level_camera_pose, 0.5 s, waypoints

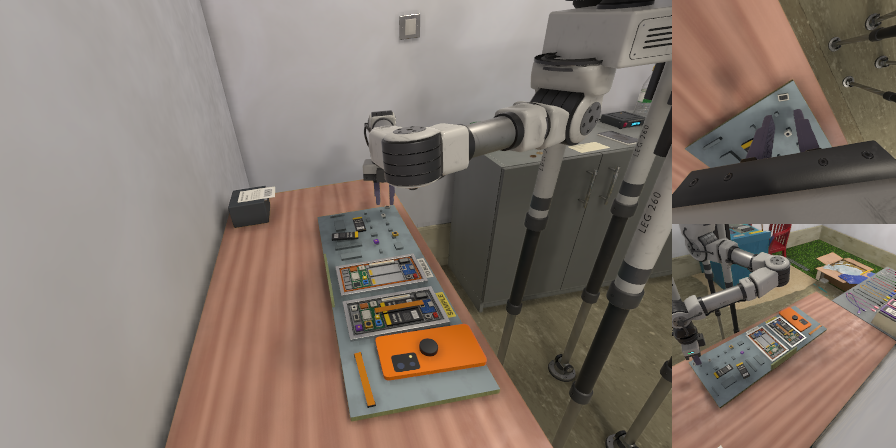R 91 493 900, 0 100 -1, 98 0 -20, 28. Base. Camera 544, -6 53 85, 99 11 0
R523623475500600499598500480028 B500500500

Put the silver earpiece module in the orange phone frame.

R525626480500600500597500478028 B499500500
